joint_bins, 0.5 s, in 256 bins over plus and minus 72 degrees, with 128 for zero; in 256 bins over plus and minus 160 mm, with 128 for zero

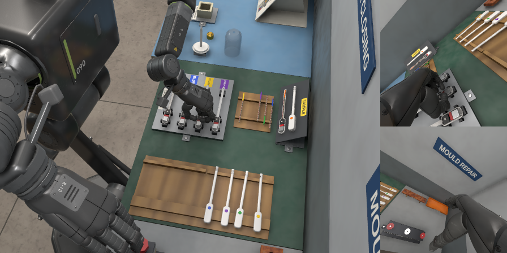R joints 41 111 -10 125 105 -73 31, 310 -383 494, 0 0 -100, 100 0 0, 96, tips 15 -12 123, 21 106 124, 4 106 125, -13 107 122, -28 104 102. L joints 29 54 -91 128 -9 -80 101, 259 194 28, 0 0 -100, -99 -17 0, 1, tips 18 -34 107, 19 -58 109, 6 -43 74, -10 -40 66, -21 -39 59. Torso joints 380. Base. Camera 532 -590 1102, -22 56 -80, 93 36 0

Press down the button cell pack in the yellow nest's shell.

128 128 128 128 128 128 128 255 128 128 128 128 128 128 128 128 128 128 128 128 128 128 128 127 127 128 129 127 126 128 0 128 125 127 128 130 127 128 128 128 128 128 127 128 128 128 128 128 128 128
